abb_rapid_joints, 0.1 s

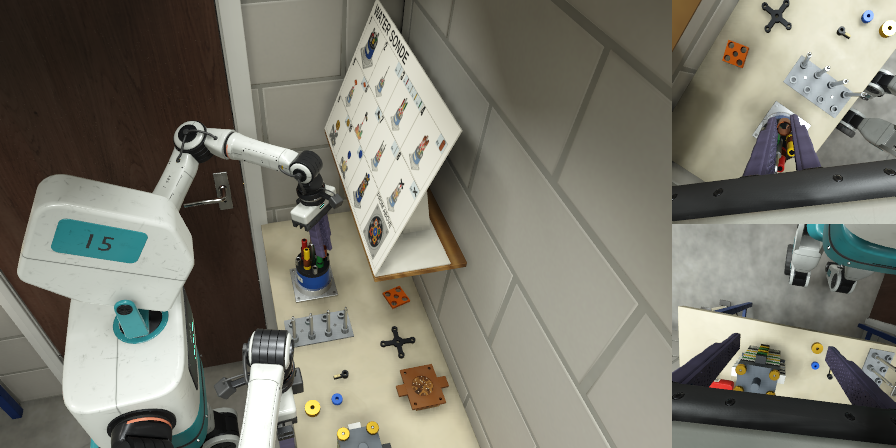R joints 139 52 -100 124 -49 97 -108, 295 -195 262, 0 0 -100, 0 100 0, 128. L joints 132 50 -120 97 -63 81 -10, 486 256 208, 12 -14 -98, -76 -65 0, 20. Torso joints 341. Base. Camera 280 -642 1254, 18 67 -72, 97 -25 1
T_ROB_R: MoveAbsJ [139.0,51.7,-100.4,123.8,-49.2,97.1,-108.0], vmax, fine, tool0;
T_ROB_R: g_MoveTo 128.0;
T_ROB_L: MoveAbsJ [131.9,50.4,-120.4,96.7,-62.5,80.8,-9.7], vmax, fine, tool0;
T_ROB_L: g_MoveTo 19.6;
Set_torso [341.4];
Set_base [0.0,0.0,0.0];

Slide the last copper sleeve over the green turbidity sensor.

T_ROB_L: MoveAbsJ [132.8,53.4,-120.7,95.9,-63.6,83.1,-11.2], vmax, fine, tool0;
T_ROB_L: g_MoveTo 0.4;
